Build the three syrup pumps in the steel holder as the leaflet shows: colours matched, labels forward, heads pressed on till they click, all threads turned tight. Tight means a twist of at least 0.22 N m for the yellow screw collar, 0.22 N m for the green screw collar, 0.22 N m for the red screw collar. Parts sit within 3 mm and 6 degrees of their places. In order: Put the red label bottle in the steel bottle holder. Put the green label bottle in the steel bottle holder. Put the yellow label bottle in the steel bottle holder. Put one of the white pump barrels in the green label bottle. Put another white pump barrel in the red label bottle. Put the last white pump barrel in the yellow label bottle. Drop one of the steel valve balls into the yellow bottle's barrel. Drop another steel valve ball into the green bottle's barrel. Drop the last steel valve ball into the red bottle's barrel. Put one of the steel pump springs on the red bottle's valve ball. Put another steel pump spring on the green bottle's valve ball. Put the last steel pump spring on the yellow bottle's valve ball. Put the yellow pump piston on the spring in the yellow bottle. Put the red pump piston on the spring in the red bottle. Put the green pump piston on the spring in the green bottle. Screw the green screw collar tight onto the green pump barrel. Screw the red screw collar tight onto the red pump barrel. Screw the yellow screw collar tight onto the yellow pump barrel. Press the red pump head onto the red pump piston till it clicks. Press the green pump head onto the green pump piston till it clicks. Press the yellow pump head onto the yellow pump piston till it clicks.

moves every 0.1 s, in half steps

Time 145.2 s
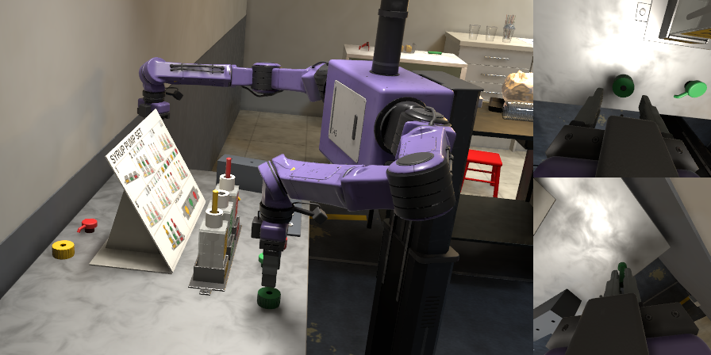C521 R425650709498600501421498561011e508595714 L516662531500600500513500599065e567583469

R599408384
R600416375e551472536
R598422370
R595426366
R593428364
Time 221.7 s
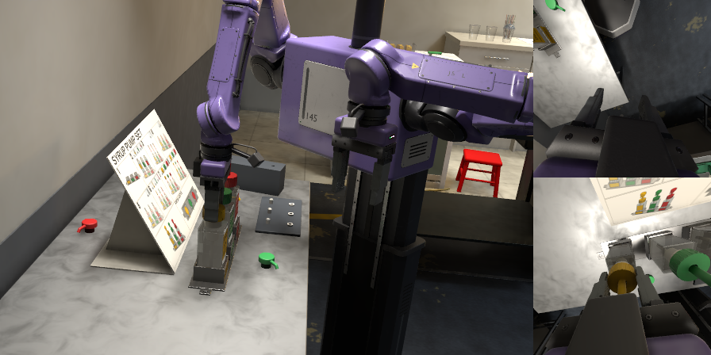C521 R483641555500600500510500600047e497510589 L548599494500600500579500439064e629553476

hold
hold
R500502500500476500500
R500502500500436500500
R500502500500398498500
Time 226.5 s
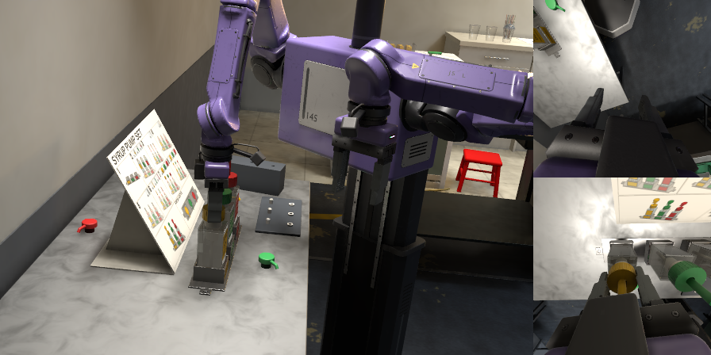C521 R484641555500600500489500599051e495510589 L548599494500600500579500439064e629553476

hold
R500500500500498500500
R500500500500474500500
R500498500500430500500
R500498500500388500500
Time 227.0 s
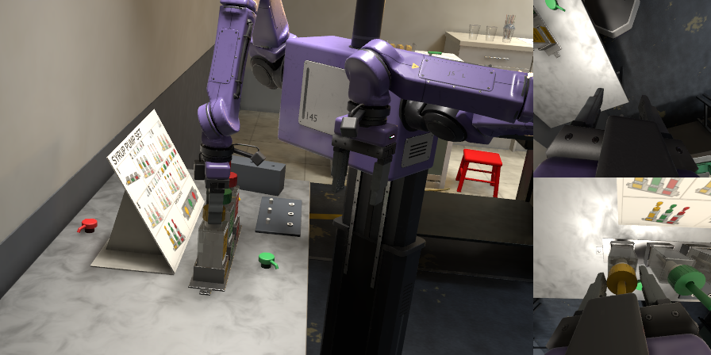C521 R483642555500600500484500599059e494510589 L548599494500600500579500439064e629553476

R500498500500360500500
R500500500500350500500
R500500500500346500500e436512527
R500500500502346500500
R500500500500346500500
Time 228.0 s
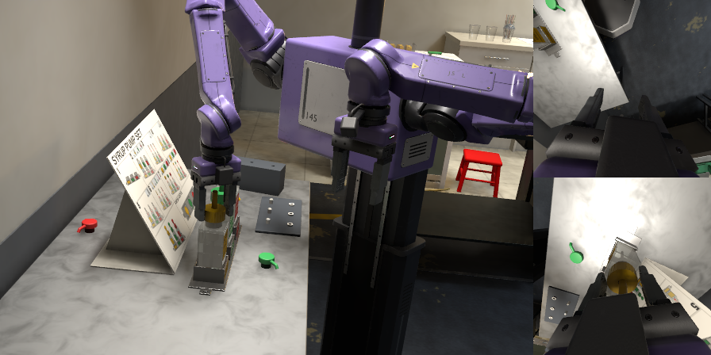C521 R484641555500600500421500439059e469517600 L548599494500600500579500439064e629553476

R500500500500346500500
R498500500500372500500
R498500500500416500500
R500500500500458500500
hold
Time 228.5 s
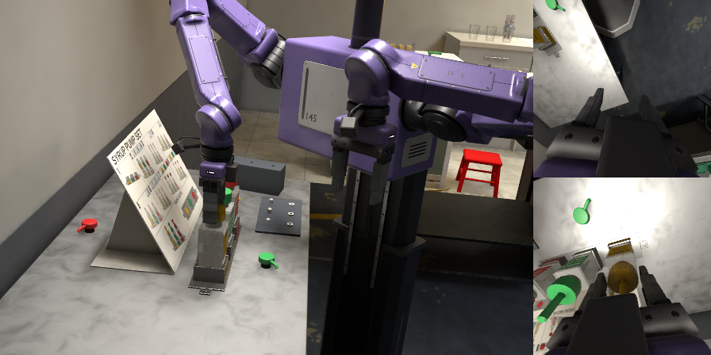C521 R483641556500600500486500401059e459524606 L547599494500600500579500439064e629553476

hold
hold
hold
R500500500500500500460
R500500500500500500460
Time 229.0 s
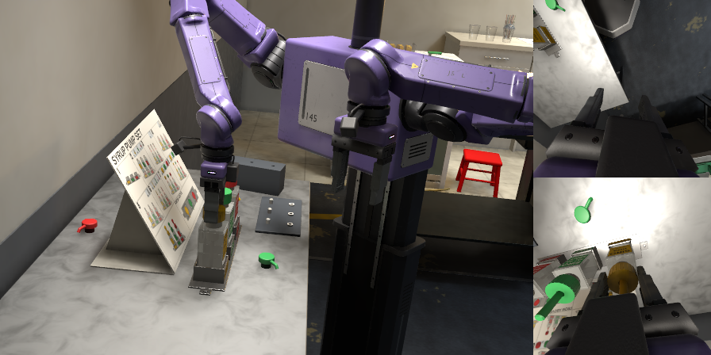C521 R483641555500600500488500401046e459524606 L548599494500600500579500439064e629553476

R500500500500500500460
R500500500500500500490
R500502500500500500490
R500502500500500500490
R500504500
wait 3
R500502500498524500500
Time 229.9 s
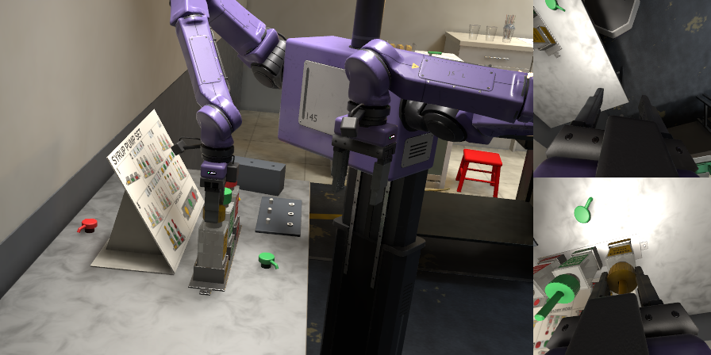C521 R483642555500600500488500401046e459524606 L548599494500600500579500439064e629553476

R500502500498568500500
R500502500500610500500
R500502500500638500500
R500502500500648500500
R498502500500652502500
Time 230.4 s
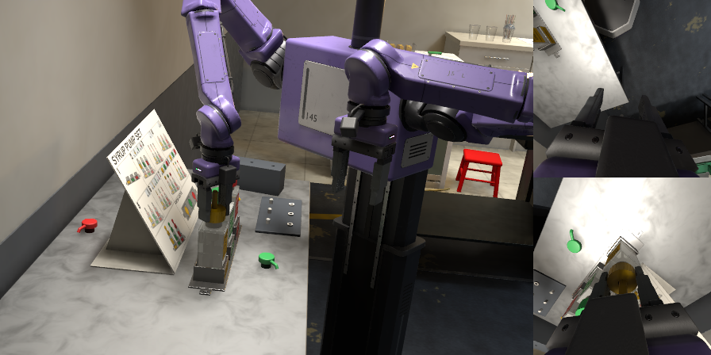C521 R484642555500600500424500435046e468518601 L548599494500600500579500439064e629553476

R498502500500652502500
R498502500500652502500
R498502500498652502500
R498502500500652502500
R498502500500652502500
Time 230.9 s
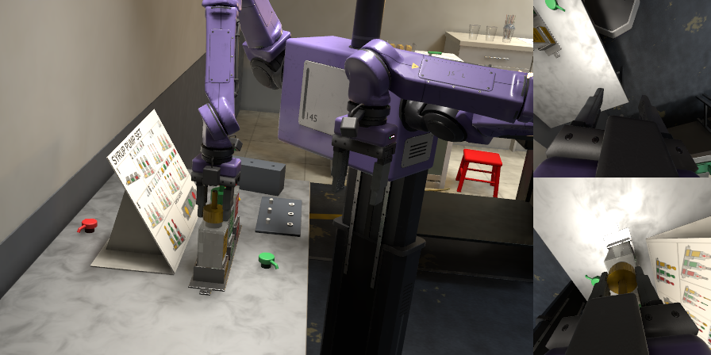C521 R484642555500600500405500531046e483512594 L548599494500600500579500439064e629553476

R498502500500652502500
R498502500500644502500
R496502500500632502500
R496502500500614502500
R496502500500594502500
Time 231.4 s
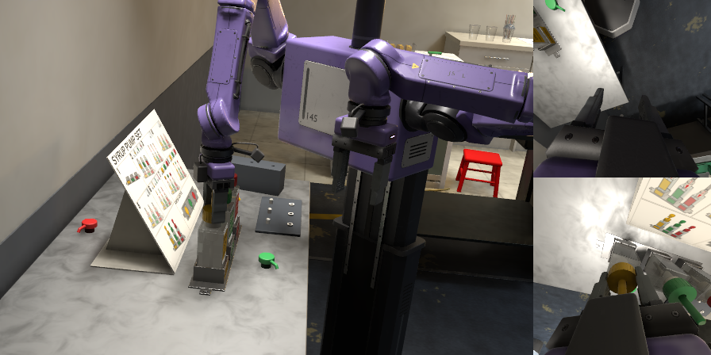C521 R484642555500600500460500591046e493511589 L548599494500600500579500439064e629553476

R498502500500568502500
R498502500500540502500
hold
hold
hold
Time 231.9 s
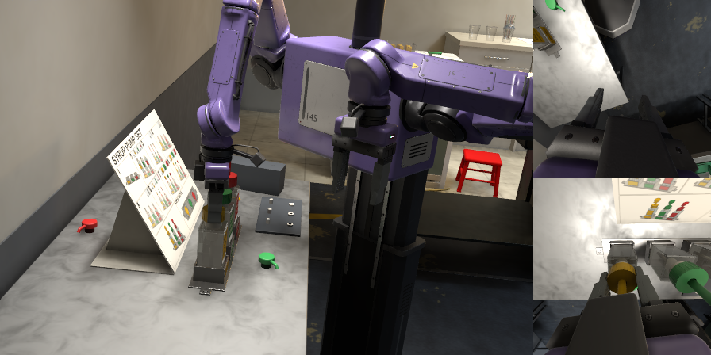C521 R484642555500600500489500599046e496511588 L548599494500600500579500439064e629553476

hold
R498502500500500502513
hold
hold
hold
R500498500500474500500
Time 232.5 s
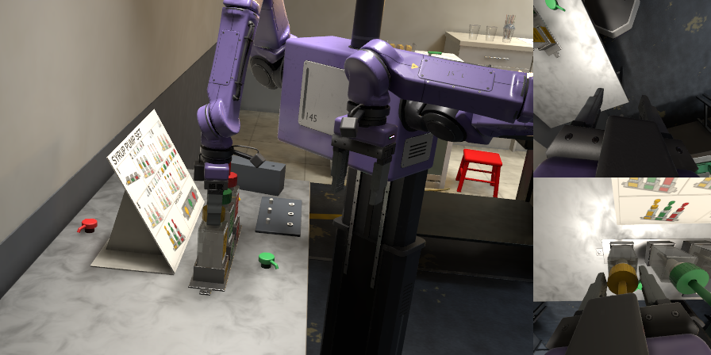C521 R483642555500600500489500599059e497511587 L548599494500600500579500439064e629553476

R500496500500430500500
R500496500500388500500
R500498500502360500500
R500500500502350500500
R500500500502346500500
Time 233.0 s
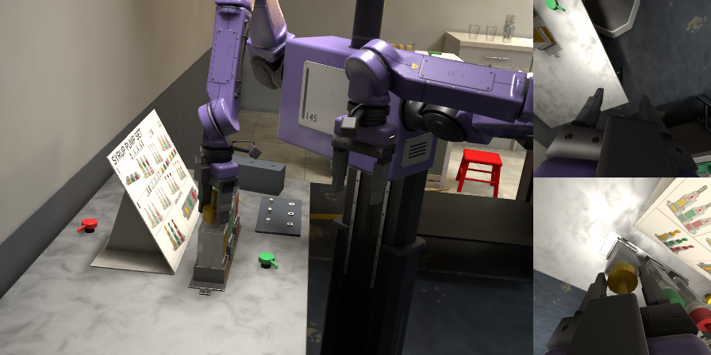C521 R483642555500600500430500571059e491511590 L548599494500600500579500439064e629553476

R500500500500346500500
R500500500500346500500e430514532
R500500500500346500500
R500500500500346500500
R500500500500346500500
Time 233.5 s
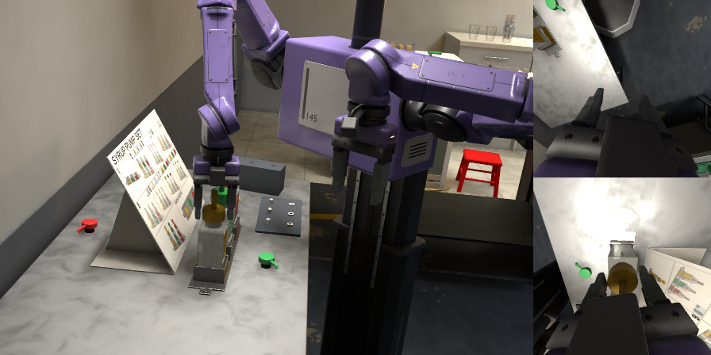C521 R484642555500600500401500486059e477514596 L548599494500600500579500439064e629553476

R500500500500346500500
R500500500500346500500
R500500500500346500500e425546540
R500500500500372500500
R498500500500416500500
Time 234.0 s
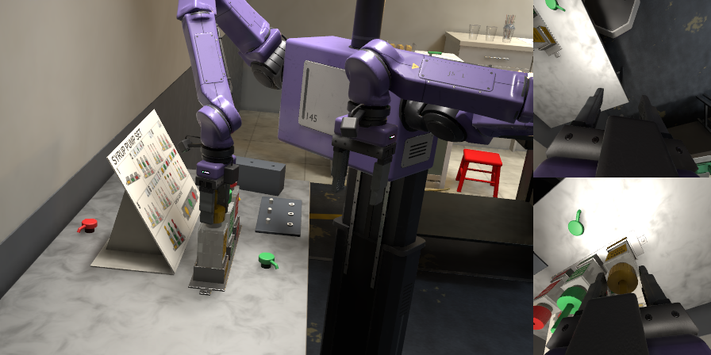C521 R484642555500600500470500405059e463521604 L548599494500600500579500439064e629553476

hold
hold
hold
hold
R500500500500500500500
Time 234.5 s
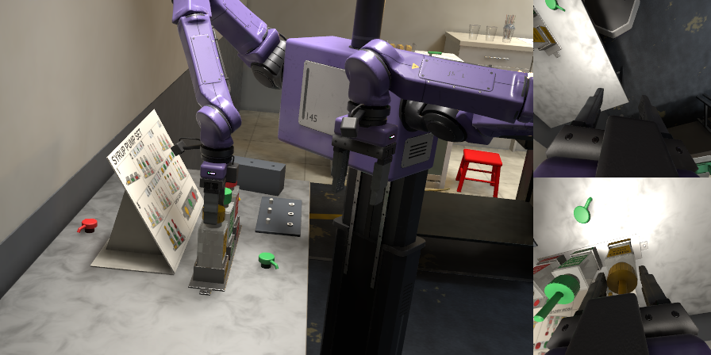C521 R483642555500600500488500401059e461523605 L548599494500600500579500439064e629553476

hold
R500500500500500500460
R500500500500500500460
R500500500500500500460
R500500500500500500490
R500500502500500500490
R500502502500500500490
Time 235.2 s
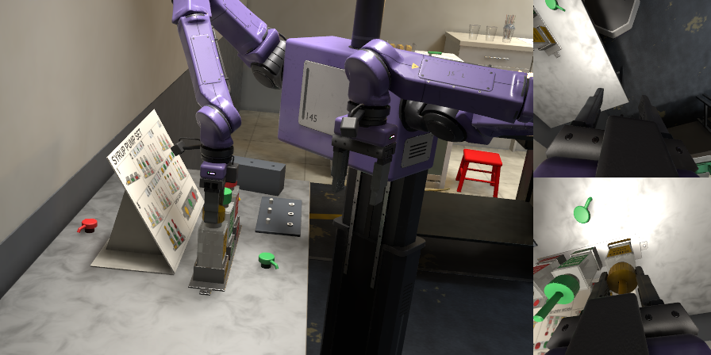C521 R483642555500600500488500401047e461523605 L548599494500600500579500439064e629553476

R500504502
R500504500
R500506500
R500504500
R500504500500522500500
R500504500500564500500
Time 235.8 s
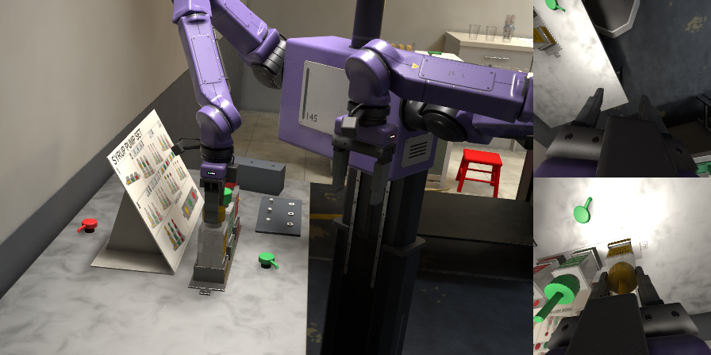C521 R483642555500600500486500401047e461523605 L548599494500600500579500439064e629553476

R500504500500604500500
R500502500500630500500
R500502500500640500500
R500502500500642500500
R498502500500644500500
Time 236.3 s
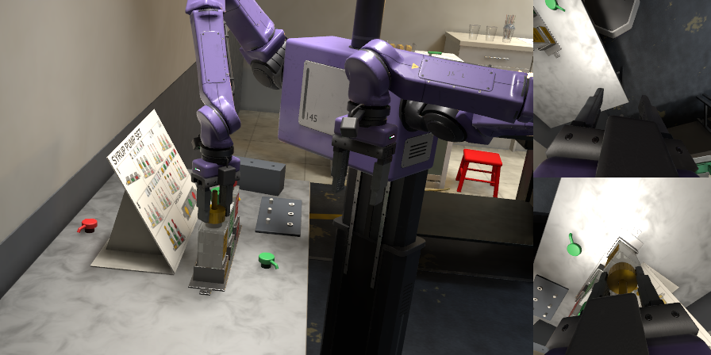C521 R484642555500600499421500439047e472516599 L548599494500600500579500439064e629553476

R498502500500644500500
R498504500502644500500
R498502500502644500500
R498502500502642500500
R498502500500642502500
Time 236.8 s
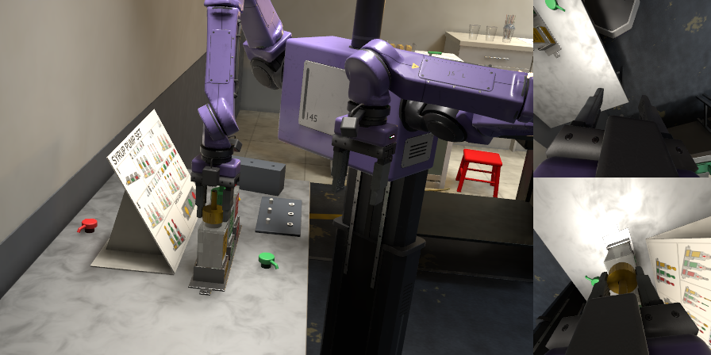C521 R484642555500600500405501531047e485512593 L548599494500600500579500439064e629553476

R498502500500642502500
R498502500500642502500
R498502500500630500500
R498502500500606502500
R498502500500576502500
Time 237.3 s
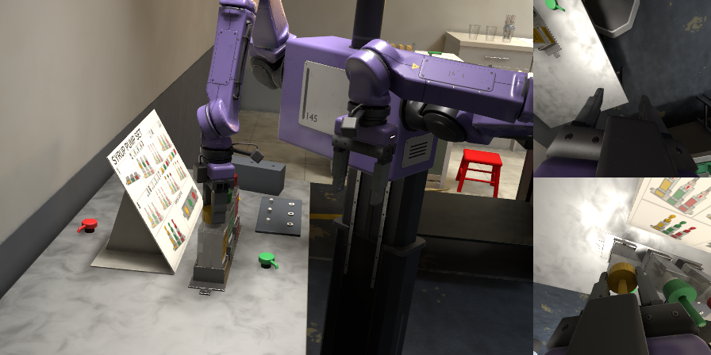C521 R484642555500600500459500591047e495511588 L548599494500600500579500439064e629553476

R498502500500552502500
R498502500500532502500
hold
R498502500500510500500
hold
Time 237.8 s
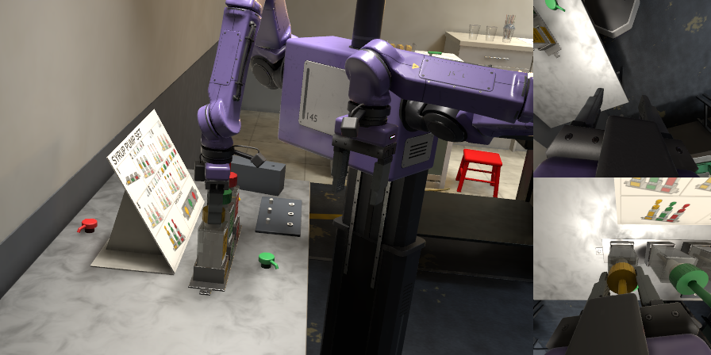C521 R484642555500600500487500599047e498511587 L548599494500600500579500439064e629553476

R498500500500498500500
hold
hold
hold
R500500500
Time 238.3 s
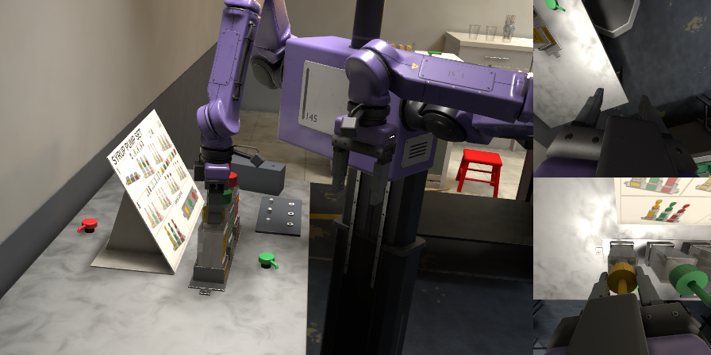C521 R484642555500600500487500599047e498511587 L548599494500600500579500439064e629553476

R500500500500500500517
hold
hold
hold
R500488500
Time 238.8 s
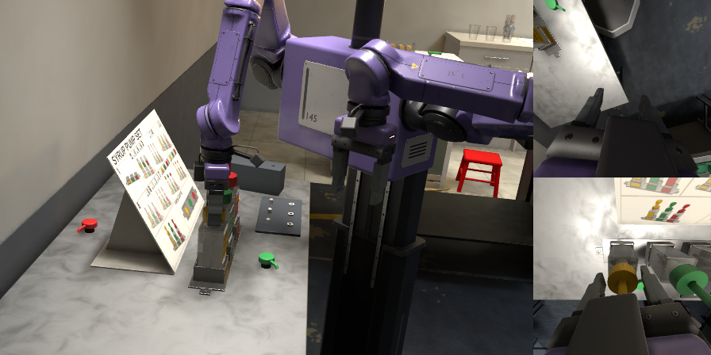C521 R484642555500600500487500599064e498511587 L548599494500600500579500439064e629553476

R500468500
R500432500
R500392500500498500500
R493364507500488500500
R475352514500472500500e501446636
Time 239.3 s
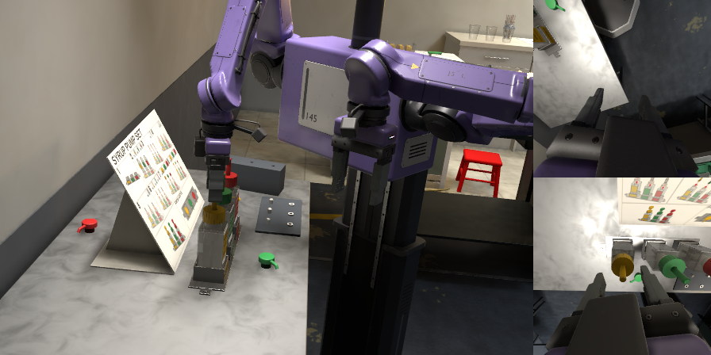C521 R483626555500600500484500599064e502504598 L548600494500600500579500439064e629553476

R450358530500456500500e433466664
R418374547502446500500e367496687
R387394561502440500500e334534698
R364416573502440500500e331574694
R352434580500438502500e348604681
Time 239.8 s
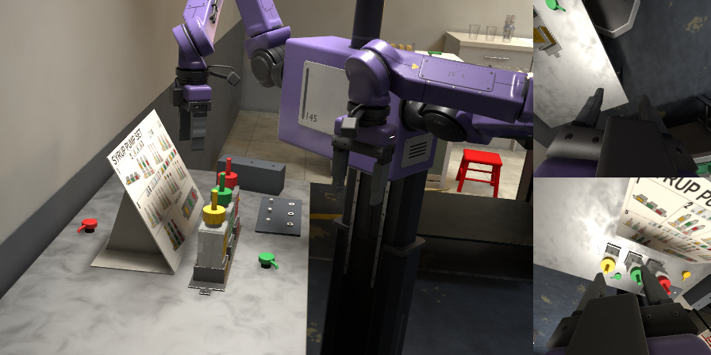C521 R466603565501600499450501587064e482503633 L547600494500600500579500439064e629553476

R350450584502440502500e371626661
R349462587502438504500e395634639
R347476589502440502500e419636613
R345490589502438502500e431644594
R343506589502438502500e438656575
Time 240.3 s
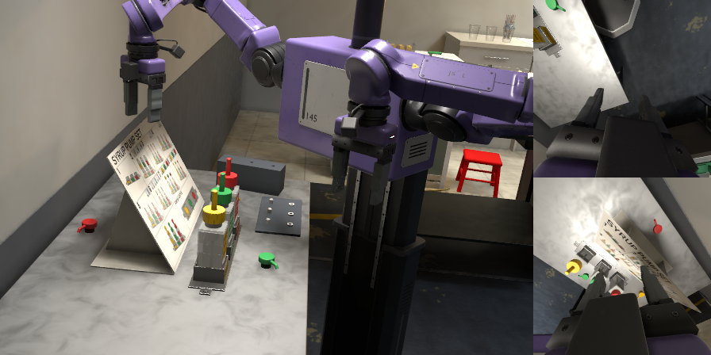C521 R437596581501600499419501559064e461528660 L548599494500600500579500439064e629553476

R347526587502444502500e446660557
R351550586502458502500e459648539
R362578582502474502500e474616524
R379606572e485584515
R405632560e491556507
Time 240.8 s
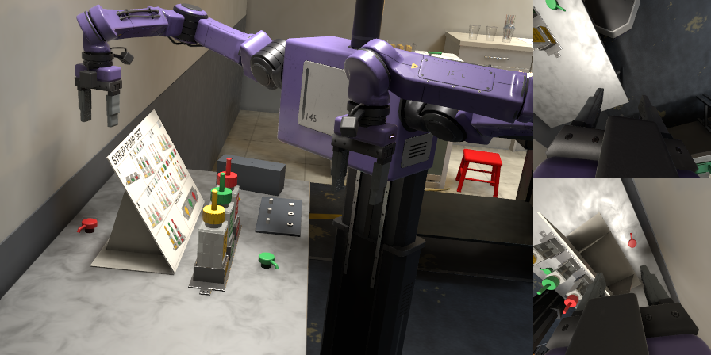C521 R410608596501600499408501539064e453554668 L547599494500600500579500439064e629553476

R431654544e490538497
R456668530
R475676518
R489676511
R497674506
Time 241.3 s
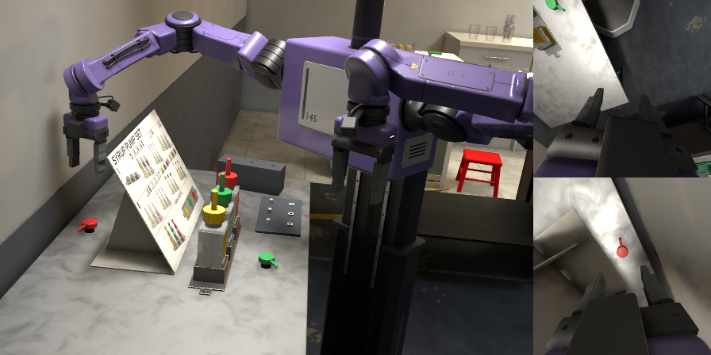C521 R403640601501600500408501539064e450559666 L548599494500600500579500439064e629553476

R500658504
R500628502500498502500
R500590502
R500554500e491512483
R500528500
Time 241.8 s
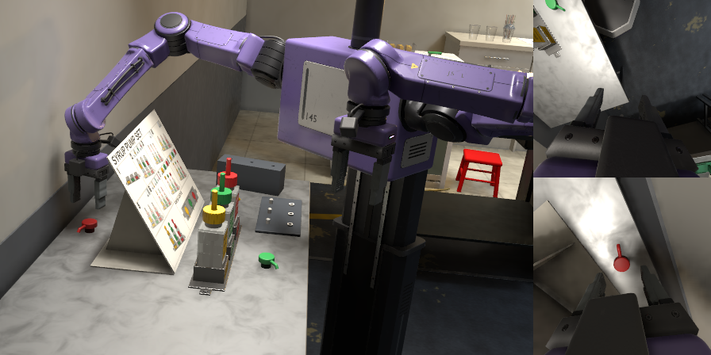C521 R403660601500600500407500538064e446560657 L547599494500600500579500439064e629553476

R500512500
hold
hold
hold
hold
R502522502500500500494
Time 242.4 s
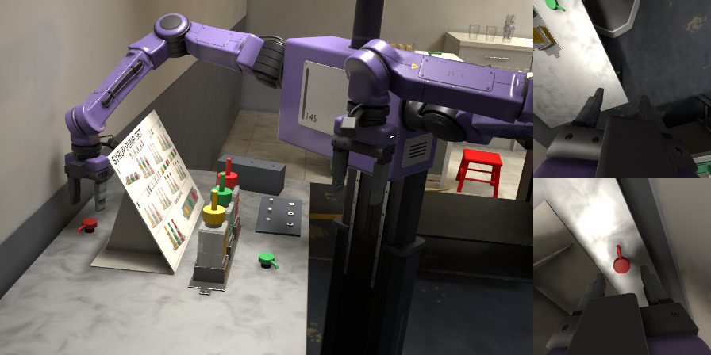C521 R403661601500600500407500538064e446561657 L548599494500600500579500439064e629553476

R502546504
R502562504
R500566502
R500560500
R500552500
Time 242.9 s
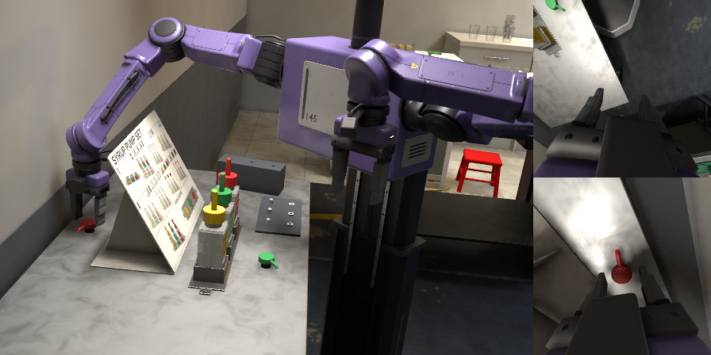C521 R403672601500600500407500538058e443563652 L547599494500600500579500439064e629553476

R500534500
hold
hold
hold
hold
R500500500500500500460
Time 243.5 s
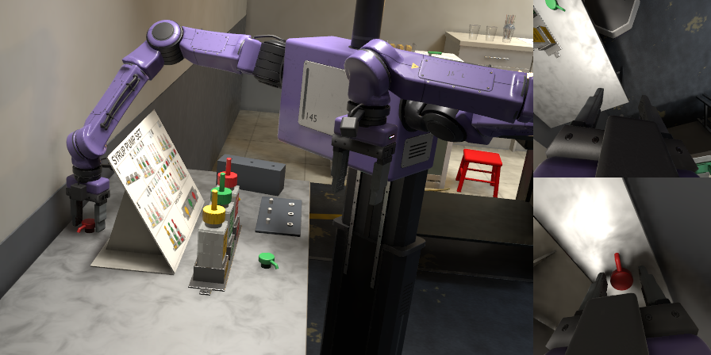C521 R403676601500600500407500538058e442565649 L548599494500600500579500439064e629553476

R500500500500500500460
R500500500500500500460
R500500500500500500490
R502488500500500500490
R502466500500500500490
R502428500e518482545
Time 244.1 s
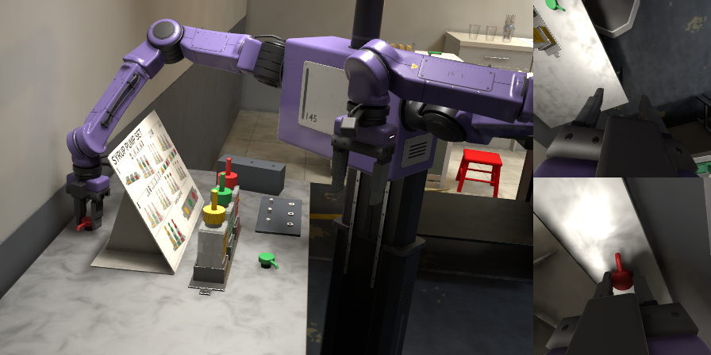C521 R403673601500600500407500538036e443564650 L547599494500600500579500439064e629553476

R502384500
R502350500
R504330500
R506322500e538492569
R506318500
